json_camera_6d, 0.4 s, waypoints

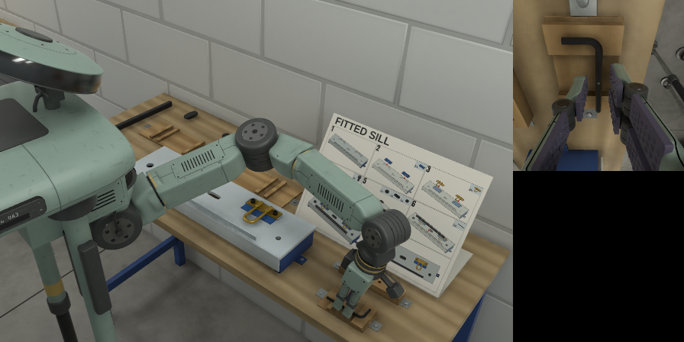R 199 286 1206, -18 70 69, -64 45 -62, 22. Base. Camera 976, 1 -81 -59
{"arm": {"position": [0.199, 0.286, 1.206], "rotation": [0.745, 0.552, -0.373, -0.642, 0.446, -0.624], "gripper": 0.022}, "base": [0.000, 0.000, 0.000]}

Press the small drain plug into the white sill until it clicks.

{"arm": {"position": [0.183, 0.199, 1.194], "rotation": [0.838, 0.414, -0.355, -0.543, 0.567, -0.620], "gripper": 0.040}, "base": [0.000, 0.000, 0.000]}
